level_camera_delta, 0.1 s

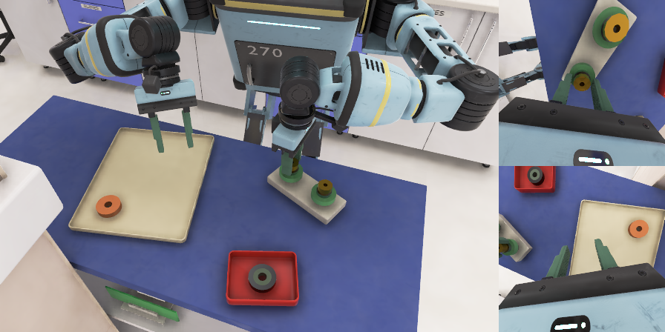R -155 558 567, 11 88 -46, -97 0 -23, 48. L 86 624 574, 0 100 0, -49 0 -87, 37. Base. Camera 697, -1 74 67, 100 1 0

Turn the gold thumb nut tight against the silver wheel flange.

R500500500 L500500500500500500463 B500500500
